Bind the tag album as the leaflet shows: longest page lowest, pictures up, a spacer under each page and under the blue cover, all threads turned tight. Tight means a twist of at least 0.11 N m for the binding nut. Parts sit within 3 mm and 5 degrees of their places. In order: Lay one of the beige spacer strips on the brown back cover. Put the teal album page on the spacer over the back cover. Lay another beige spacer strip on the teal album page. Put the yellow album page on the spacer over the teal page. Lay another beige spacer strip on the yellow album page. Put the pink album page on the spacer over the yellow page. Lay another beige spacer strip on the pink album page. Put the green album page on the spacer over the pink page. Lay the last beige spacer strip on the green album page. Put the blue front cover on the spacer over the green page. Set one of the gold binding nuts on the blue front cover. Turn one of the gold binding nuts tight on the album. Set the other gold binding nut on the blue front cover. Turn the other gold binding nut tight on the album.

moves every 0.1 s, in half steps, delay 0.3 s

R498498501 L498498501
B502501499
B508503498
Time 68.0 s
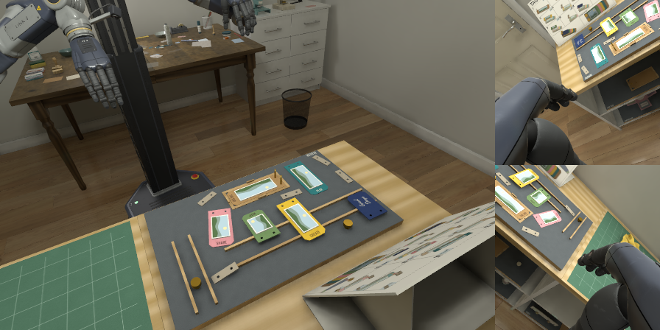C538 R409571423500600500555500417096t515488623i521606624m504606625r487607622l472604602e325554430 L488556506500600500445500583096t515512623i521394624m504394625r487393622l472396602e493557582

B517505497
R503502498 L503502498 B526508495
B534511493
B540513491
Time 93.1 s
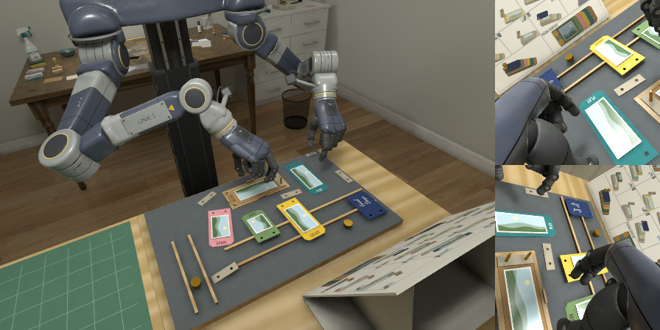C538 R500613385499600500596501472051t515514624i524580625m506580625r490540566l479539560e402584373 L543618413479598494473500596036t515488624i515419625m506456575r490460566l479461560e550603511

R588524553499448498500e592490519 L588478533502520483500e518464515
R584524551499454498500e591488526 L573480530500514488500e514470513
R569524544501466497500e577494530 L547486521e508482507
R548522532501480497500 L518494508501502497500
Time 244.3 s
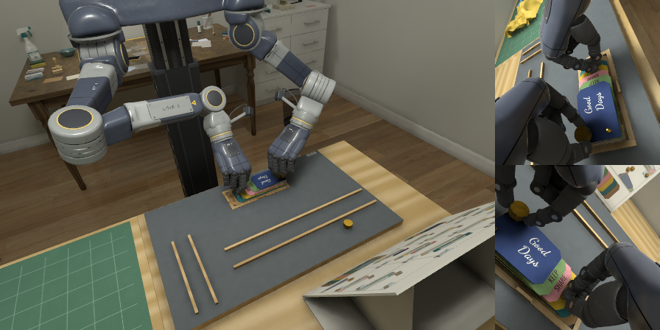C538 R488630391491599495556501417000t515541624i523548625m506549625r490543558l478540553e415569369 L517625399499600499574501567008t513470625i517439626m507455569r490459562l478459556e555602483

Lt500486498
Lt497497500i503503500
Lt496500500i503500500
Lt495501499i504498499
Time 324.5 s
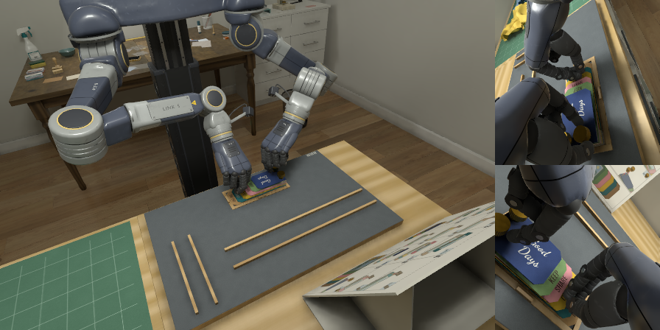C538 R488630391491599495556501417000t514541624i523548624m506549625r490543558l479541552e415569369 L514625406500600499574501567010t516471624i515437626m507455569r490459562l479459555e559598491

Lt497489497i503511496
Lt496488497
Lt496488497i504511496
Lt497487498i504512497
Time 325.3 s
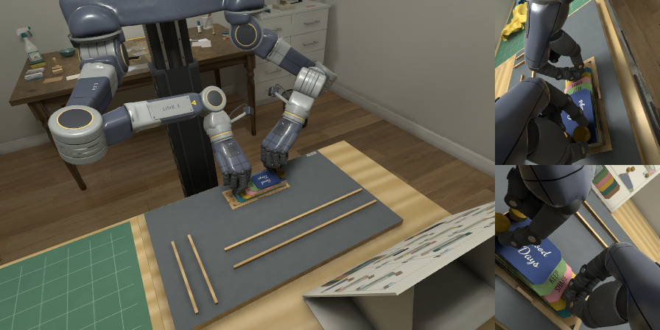C538 R488630391491599495556501417000t514541624i523548624m506549625r490543558l479541552e415569369 L514625406500600499574501567005t508468625i523441626m507455569r490459562l479459555e559598491

Lt495501500i505498500
Li504496500
Lt502505500i498494500
Lt509507500i491493500
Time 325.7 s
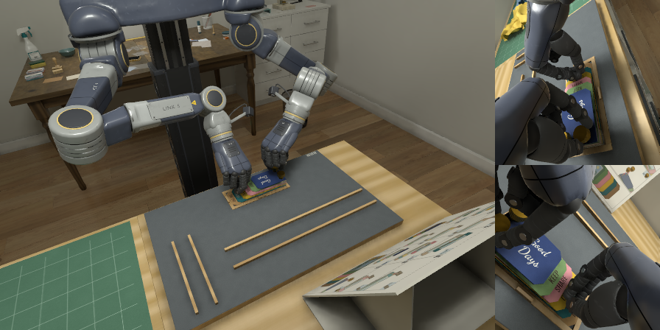C538 R488630391491599495556501417000t514541624i523548624m506549625r490543558l479541552e415569369 L514625406500600499574501567001t502465625i527444626m507455569r490459562l479459555e559598491

Lt514507500i486493500
Lt513504499i489497500
Lt508498499i495503500
Lt503492498i500509498
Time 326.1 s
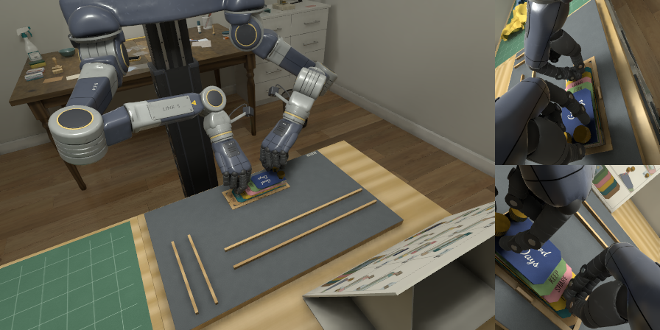C538 R488630391491599495556501417000t514541624i523548624m506549625r490543558l479541552e415569369 L514625406500600499574501567010t506471625i523436626m507455569r490459562l479459555e559598490

Lt501488498i502513498
Lt498489498i501511498
Li501511497
Lt497489497i502511496
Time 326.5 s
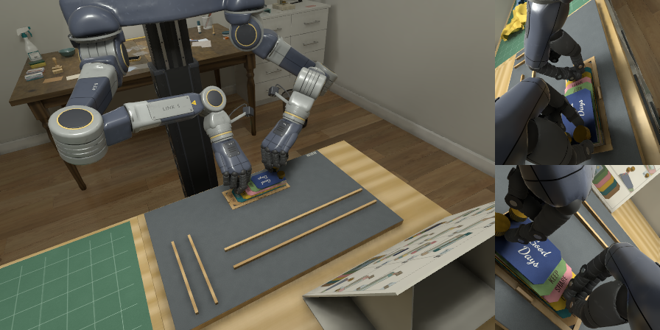C538 R488630391491599495556501417000t514541624i523548624m506549625r490543558l479541552e415569369 L514625406500600499574501567009t516470624i516438626m507455569r490459562l479459555e559598491

Lt497489497i504511496
Lt496488497i505511496
Lt496487498i504512497
Lt497486498i503512497
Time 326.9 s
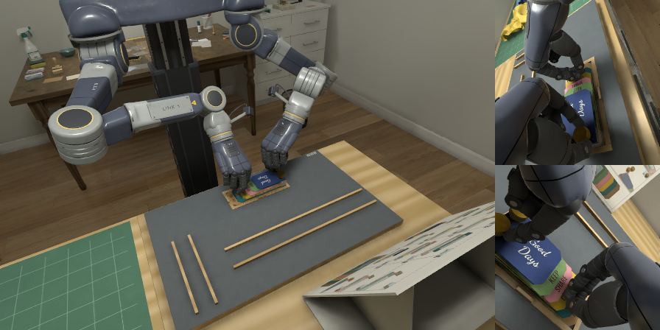C538 R488630391491599495556501417000t514541624i523548624m506549625r490543558l479541552e415569369 L514625406500600499574501567008t514470624i516439626m507455569r490459562l479459555e559598491

Lt499486498i502512497
Lt500486498i500512497
Lt496497500i502502500
Lt495500500i504499500
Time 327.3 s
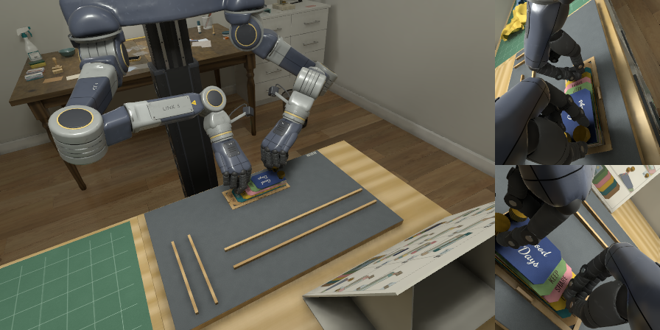C538 R488630391491599495556501417000t514541624i523548624m506549625r490543558l479541552e415569369 L514625406500600499574501567004t507468625i524442626m507455569r490459562l479459555e559598491

Lt495501499i504497499
Lt499503499i501495499
Lt506506499i494493500
Lt513508500i489493501
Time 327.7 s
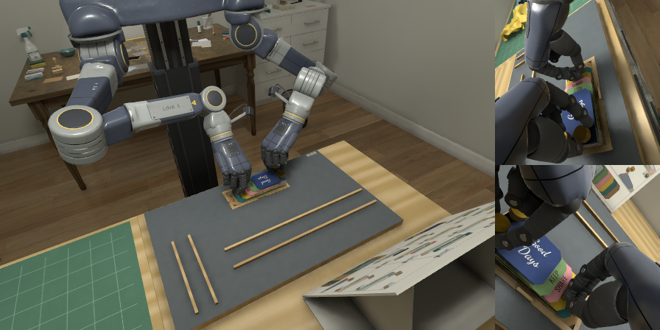C538 R488630391491599495556501417000t514541624i523548624m506549625r490543558l479541552e415569369 L514625406500600499574501567002t501466625i528443626m507455569r490459562l479459555e559598491

Lt514506500i487495500
Lt510501500i492500500
Lt504494499i497507499
Lt501488498i501512498
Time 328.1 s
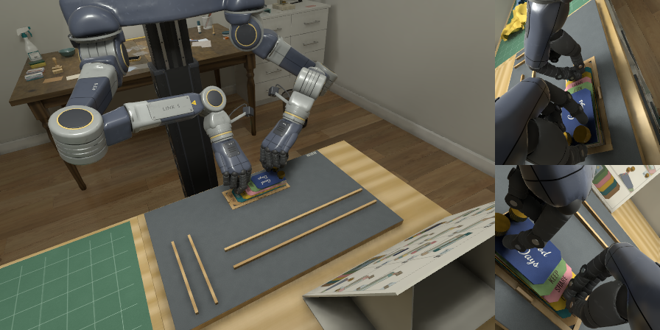C538 R488630391491599495556501417000t514541624i523548624m506549625r490543558l479541552e415569369 L514625406500600499574501567013t509473624i521435626m507455569r490459562l479459555e559598490

Lt501488498i502512498
Lt498490498i502511497
Lt497490498
Lt497489497i503511496
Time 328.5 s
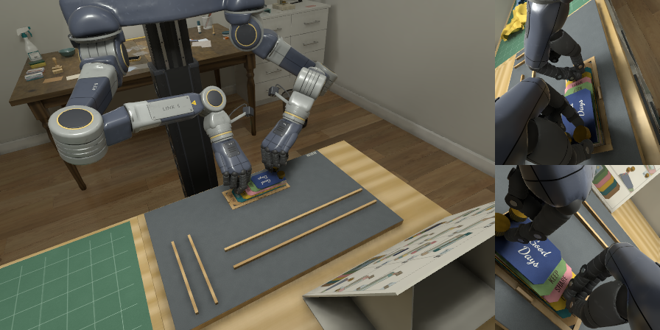C538 R488630391491599495556501417000t514541624i523548624m506549625r490543558l479541552e415569369 L514625406500600499574501567008t516470624i515438626m507455569r490459562l479459555e559598491

Lt496488497i504511496
Li504512497
Lt497487498i504512497
Lt498486498i503512497
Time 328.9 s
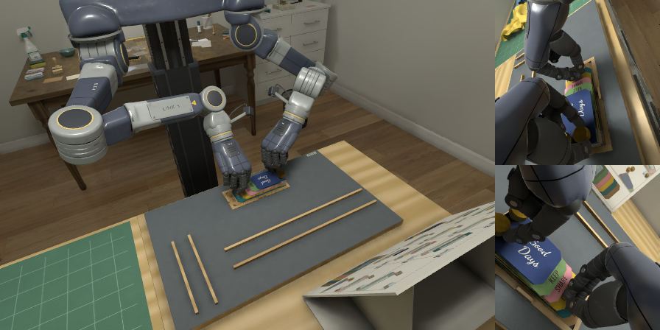C538 R488630391491599495556501417000t514541624i523548624m506549625r490543558l479541552e415569369 L514625406500600499574501567008t513470624i517439626m507455569r490459562l479459555e559598491

Lt499486498i501512497
Li499511497
Lt496499500i503500500
Lt495501500i505497500
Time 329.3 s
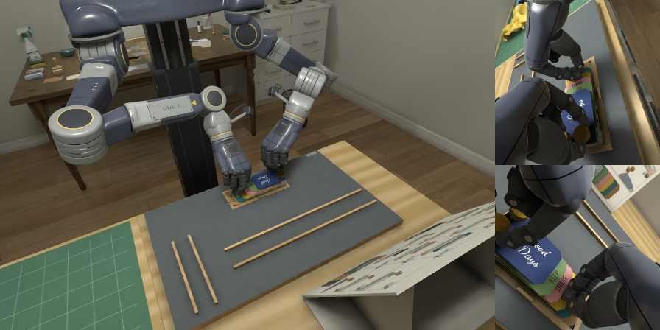C538 R488630391491599495556501417000t514541624i523548624m506549625r490543558l479541552e415569369 L514625406500600499574501567003t506467624i525443626m507455569r490459562l479459555e559598491

Lt497502500i503496500
Lt503505500i497494500
Lt510507500i490493500
Lt514507500i487494500
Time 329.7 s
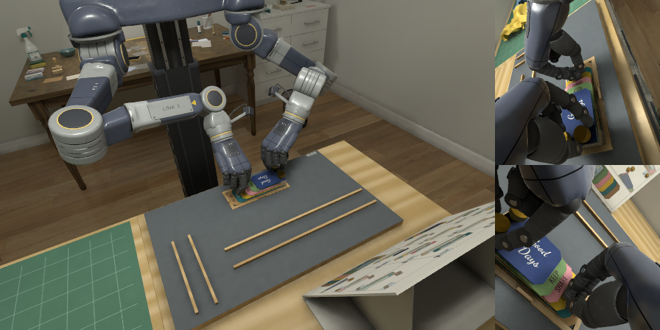C538 R488630391491599495556501417000t514541624i523548624m506549625r490543558l479541552e415569369 L514625406500600499574501567003t500466624i529442626m507455569r490459562l479459555e559598491

Lt512503500i490498500
Lt507497499i496504499
Lt503490498i500510498
Lt501487498i502512498
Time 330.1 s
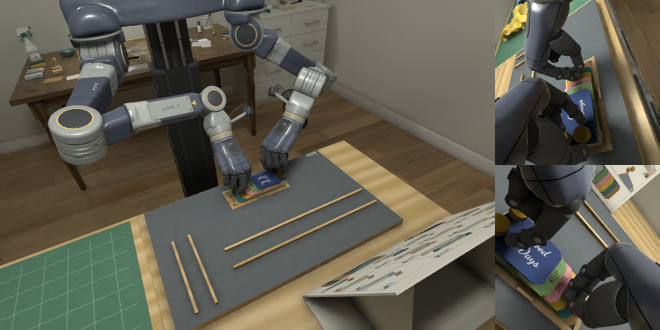C538 R488630391491599495556501417000t514541624i523548624m506549625r490543558l479541552e415569369 L514625406500600499574501567012t510472625i520435626m507455569r490459562l479459555e559598490

Lt498490498i502511498
Lt497490497
Lt497490497i502511497
Lt496489497i503511496
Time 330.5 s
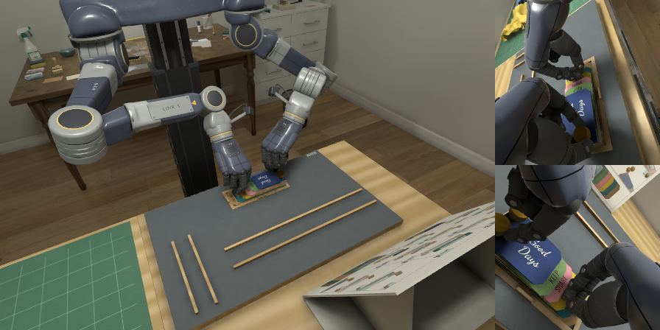C538 R488630391491599495556501417000t514541624i523548624m506549625r490543558l479541552e415569369 L514625406500600499574501567008t516470624i516439626m507455569r490459562l479459555e559598491

Lt496488497i504511496
Lt496487498i504512497
Lt497486498i503512497
Lt499486498i502512497
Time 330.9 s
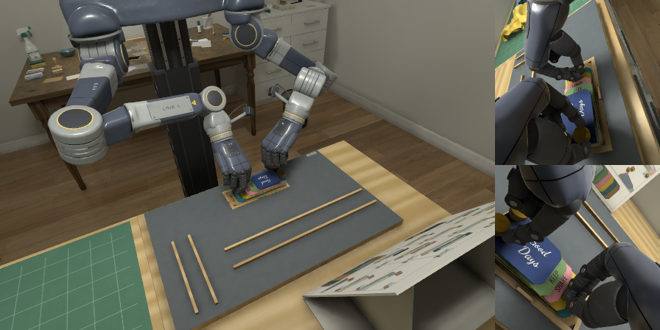C538 R488630391491599495556501417000t514541624i523548624m506549625r490543558l479541552e415569369 L514625406500600499574501567008t513470624i517439626m507455569r490459562l479459555e559598491

Lt501486498i500512497
Lt497497500i503501500
Lt495500500i504498500
Lt496501500i504496500
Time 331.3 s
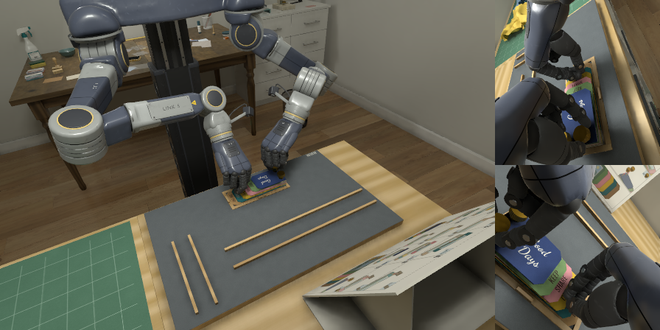C538 R488630391491599495556501417000t514541624i523548624m506549625r490543558l479541552e415569369 L514625406500600499574501567002t505466625i525444626m507455569r490459562l479459555e559598491

Lt500504500i499494500
Lt508507500i493493500
Lt513508499i487493500
Lt513506499i488496500
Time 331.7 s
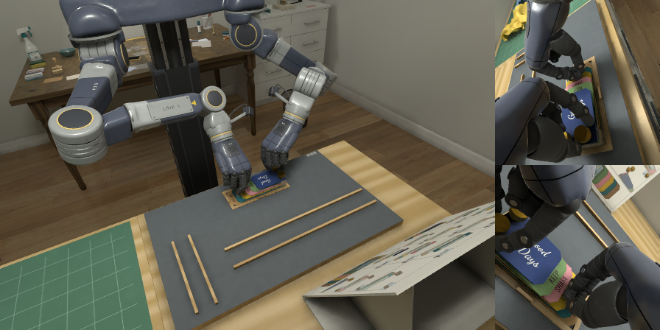C538 R488630391491599495556501417000t514541624i523548624m506549625r490543558l479541552e415569369 L514625406500600499574501567003t500466625i530442626m507455569r490459562l479459555e559598491

Lt508500499i493501500
Lt504493499i499508499
Lt501487498i501513498
Lt499489498i502512497
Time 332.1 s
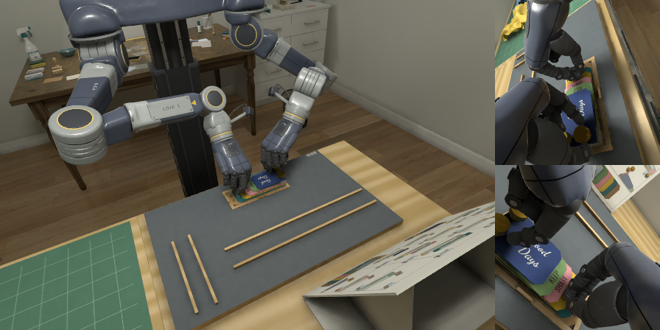C538 R488630391491599495556501417000t514541624i523548624m506549625r490543558l479541552e415569369 L514625406500600499574501567015t514474624i516434626m507455569r490459562l479459555e559598491

Lt498490498
Lt497490498
Lt497489498i503511497
Lt497488497i504511496
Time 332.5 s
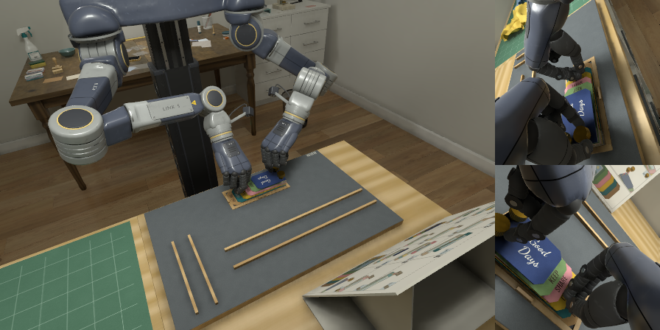C538 R488630391491599495556501417000t514541624i523548624m506549625r490543558l479541552e415569369 L514625406500600499574501567008t515470624i516439626m507455569r490459562l479459555e559598491

Lt497487497i505512496
Lt497486498i503512497
Li502512497
Lt500486498i500512497
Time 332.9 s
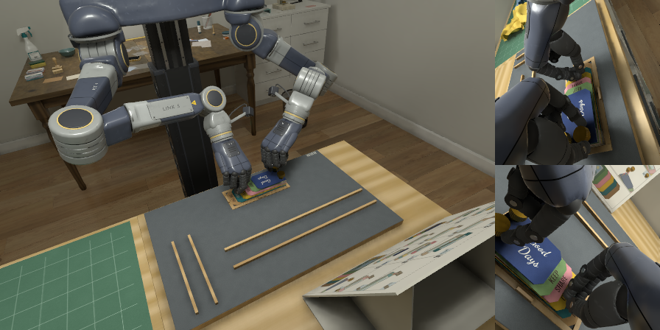C538 R488630391491599495556501417000t514541624i523548624m506549625r490543558l479541552e415569369 L514625406500600499574501567007t511469624i520440626m507455569r490459562l479459555e559598491

Lt497497500i503502500
Lt496499500i504499500
Lt495501500i504498500
Lt498503499i501496499
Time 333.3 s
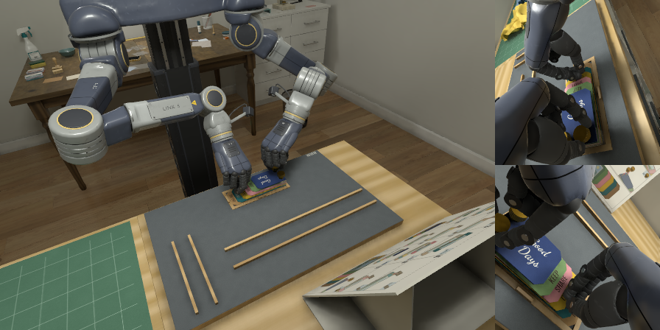C538 R488630391491599495556501417000t514541624i523548624m506549625r490543558l479541552e415569369 L514625406500600499574501567002t504466625i526444626m507455569r490459562l479459555e559598491

Lt504506500i495494500
Lt511507499i489493500
Lt514506499i487494500
Lt511502500i491499500
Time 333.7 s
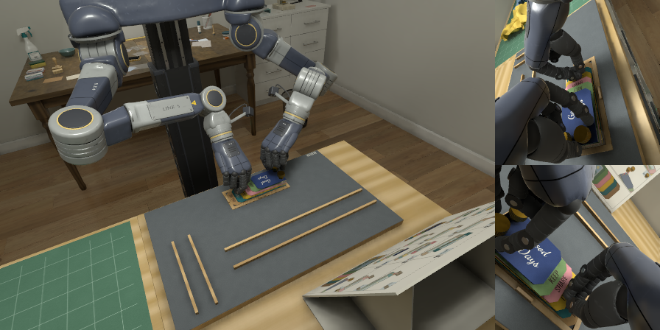C538 R488630391491599495556501417000t514541624i523548624m506549625r490543558l479541552e415569369 L514625406500600499574501567005t500467625i529441626m507455569r490459562l479459555e559598490

Lt506496499i497505499
Lt502489498i500511498
Lt501487498i502513498
Lt498490498i502511498
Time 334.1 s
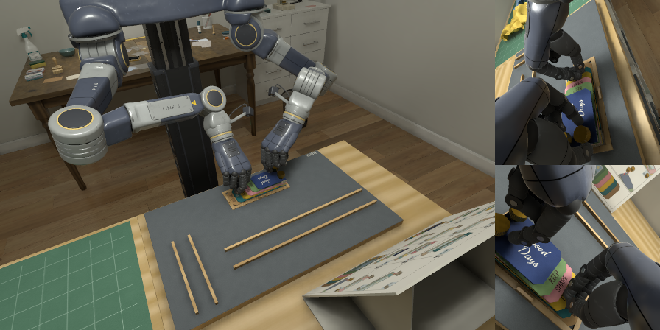C538 R488630391491599495556501417000t514541624i523548624m506549625r490543558l479541552e415569369 L514625406500600499574501567014t515473624i515435626m507455569r490459562l479459555e559598491

hold
Lt497489497i503511496
Lt497489497i504511496
Lt496488497i504511496
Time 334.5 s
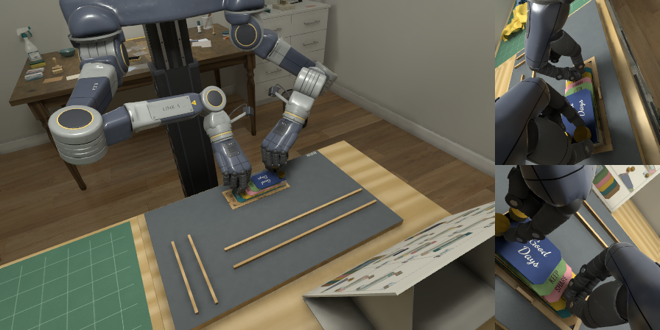C538 R488630391491599495556501417000t514541624i523548624m506549625r490543558l479541552e415569369 L514625406500600499574501567008t516470624i516439626m507455569r490459562l479459555e559598491

Lt497487498i503512497
Lt498486498i502512497
Lt499486498i501512497
Lt501486498i500512497
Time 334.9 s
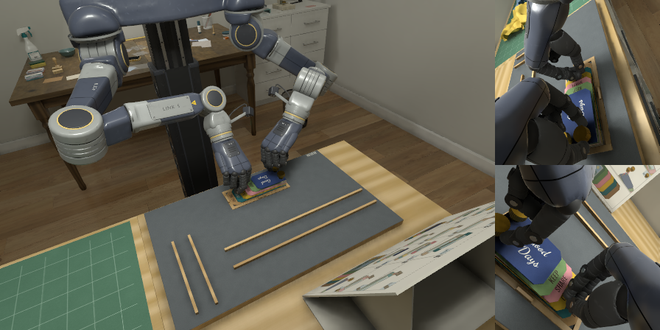C538 R488630391491599495556501417000t514541624i523548624m506549625r490543558l479541552e415569369 L514625406500600499574501567007t510469624i521440626m507455569r490459562l479459555e559598491

Lt496498500i503500500
Lt495501500i505497500
Lt497502500i504496500
Lt502505500i499494500
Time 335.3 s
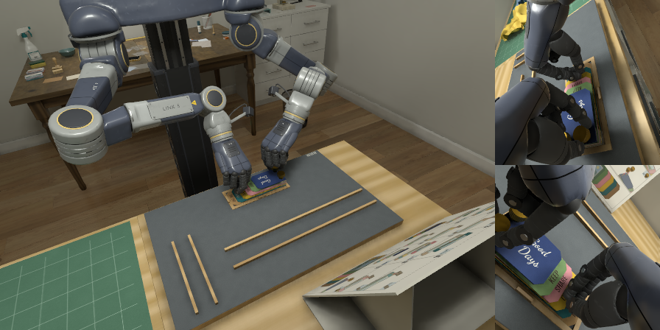C538 R488630391491599495556501417000t514541624i523548624m506549625r490543558l479541552e415569369 L514625407500600499574501567002t504466625i525444626m507455569r490459562l479459555e559598491

Lt509507500i492493500
L498500501t514507500i487494500
Lt513503499i489497500
Lt507498499i494503500
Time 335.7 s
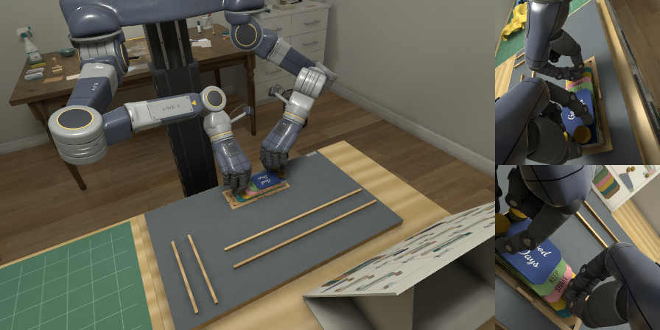C538 R488630391491599495556501417000t514541624i523548624m506549625r490543558l479541552e415569369 L514625406500600499574501567007t502469625i528439626m507455569r490459562l479459555e559598490

Lt503492498i499509498
Lt501488498i501513498
Lt498489498i502511497
Li502511497
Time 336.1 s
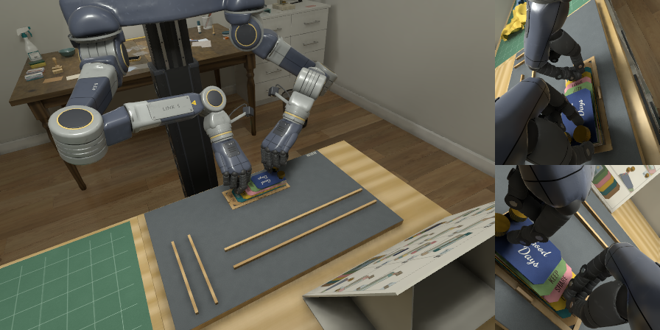C538 R488630391491599495556501417000t514541624i523548624m506549625r490543558l479541552e415569369 L514625406500600499574501567011t516472624i515436626m507455569r490459562l479459555e559598491

Lt497490498
Lt497489498i503511497
Lt496488497i504511496
Lt496487497i504512496
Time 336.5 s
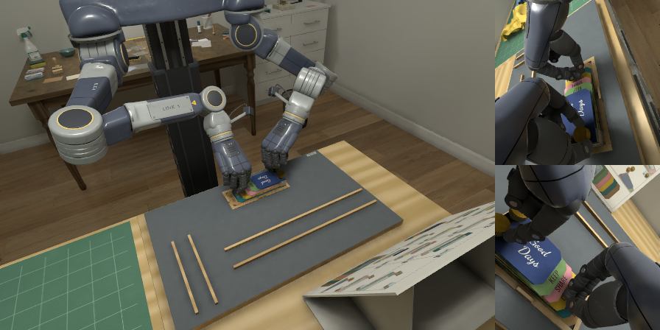C538 R488630391491599495556501417000t514541624i523548624m506549625r490543558l479541552e415569369 L514625406500600499574501567008t515470624i516439626m507455569r490459562l479459555e559598491

Lt497486498i504513497
hold
Lt500486498i500512497
Lt496497500i502501500
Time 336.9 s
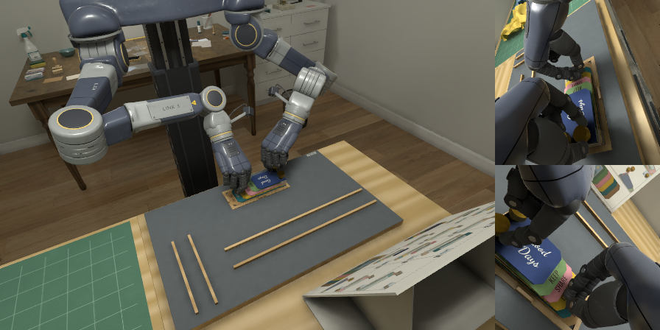C538 R488630391491599495556501417000t514541624i523548624m506549625r490543558l479541552e415569369 L514625406500600499574501567006t510469624i521440626m507455569r490459562l479459555e559598491

Lt495500500i504499500
Li505497500
Lt500503499i501496499
Lt506507500i494493500
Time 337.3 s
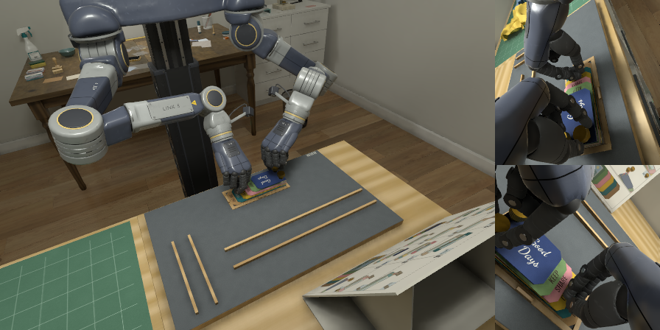C538 R488630391491599495556501417000t514541624i523548624m506549625r490543558l479541552e415569369 L514625406500600499574501567002t502466625i527443626m507455569r490459562l479459555e559598491

Lt512508500i488493500
Lt514506500i487495501
Lt510501499i492500500
Lt505494499i498507499
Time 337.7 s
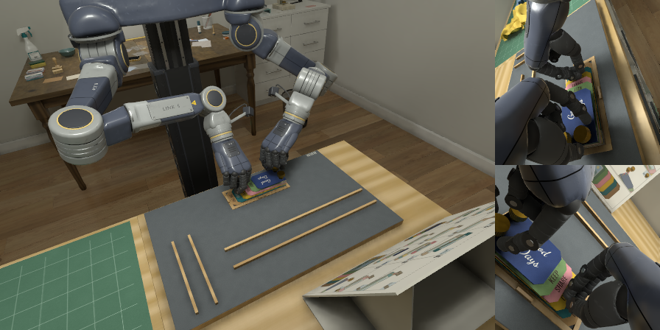C538 R488630391491599495556501417000t514541624i523548624m506549625r490543558l479541552e415569369 L514625406500600499574501567009t504470625i525437626m507455569r490459562l479459555e559598491

Lt501489498i501512498
Lt500488498i501512498
Lt497490498i501511497
Li502511497
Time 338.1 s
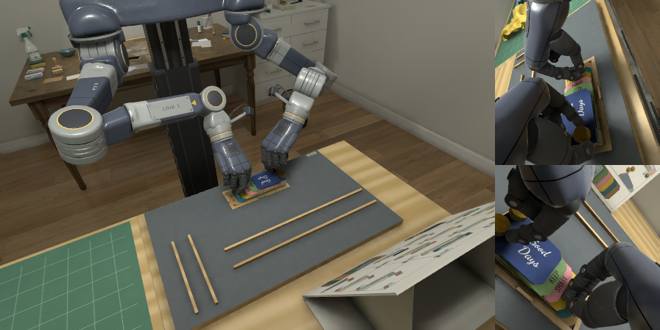C538 R488630391491599495556501417000t514541624i523548624m506549625r490543558l479541552e415569369 L514625406500600499574501567010t516471624i516438626m507455569r490459562l479459555e559598491

Lt496489497i503511496
Lt496488497i504511496
Lt496487497i505511496
Lt496486498i504512497
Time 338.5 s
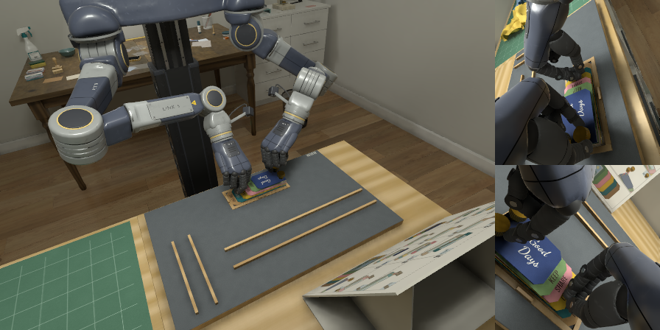C538 R488630391491599495556501417000t514541624i523548624m506549625r490543558l479541552e415569369 L513625406500600499574501567008t515470624i516439626m507455569r490459562l479459555e559598491

Lt498486498i503512497
Lt499486498i501512497
Li499512497
Lt496499500i503500500
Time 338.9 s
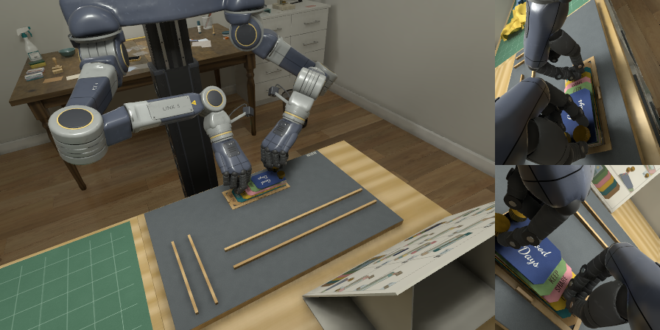C538 R488630391491599495556501417000t514541624i523548624m506549625r490543558l479541552e415569369 L514625406500600499574501567005t508468625i523441626m507455569r490459562l479459555e559598491

Lt495501500i505498500
Lt497503500i503496500
Lt503506500i497494500
Lt510507500i490493500
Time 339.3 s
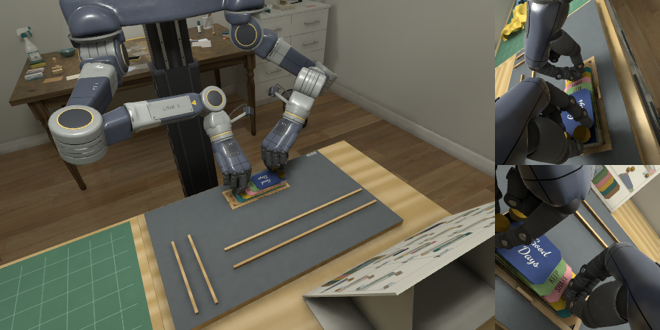C538 R488630391491599495556501417000t514541624i523548624m506549625r490543558l479541552e415569369 L514625406500600499574501567002t502466625i527443626m507455569r490459562l479459555e559598491

Lt514506500i486494500
Lt512503499i490498500
Lt507497499i496504499
Lt502491498i500510498
